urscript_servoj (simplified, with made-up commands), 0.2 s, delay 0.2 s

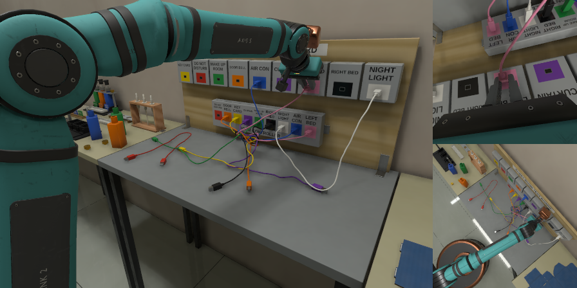R joints -10 9 86 12 36 -16, 901 178 271, 72 25 -64, -33 94 0, 16. Camera 208 -393 446, 47 79 -39, 85 -53 -5
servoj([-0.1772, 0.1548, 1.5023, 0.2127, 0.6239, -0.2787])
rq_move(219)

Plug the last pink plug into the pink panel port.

servoj([-0.1813, 0.1806, 1.4742, 0.2084, 0.6113, -0.2703])
rq_move(255)
